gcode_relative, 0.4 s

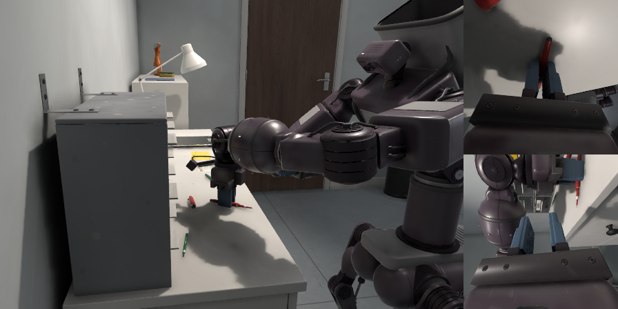R 599 67 108, 96 27 -10, -2 -26 -96, 27. L 752 72 12, 0 0 -100, -57 -82 0, 10. Camera 911 946 392, -18 -95 -27, -98 18 2

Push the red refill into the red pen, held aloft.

T2 G91 G1 X0.4 Y0.2 Z0.4 A0.0 B0.0 C0.0 S25.2
